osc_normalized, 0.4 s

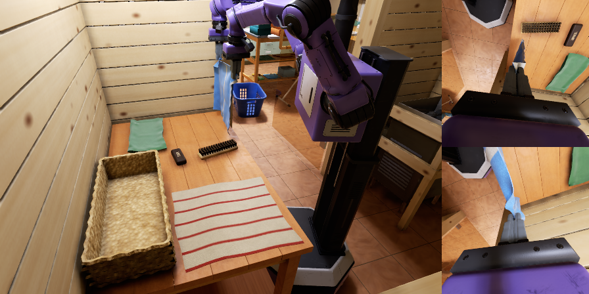R 480 -303 1120, 4 1 -100, 98 20 4, 3. L 401 -77 1104, 3 -8 -100, 94 34 0, 6. Base. Camera 408 941 1418, 4 -84 -54, -100 -5 0

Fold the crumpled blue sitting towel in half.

[-0.024, -0.068, -0.035, -0.003, 0.028, -0.026, 0.88, -0.038, -0.049, 0.030, 0.069, 0.019, -0.003, 1.00, 0.000, 0.000, 0.000]
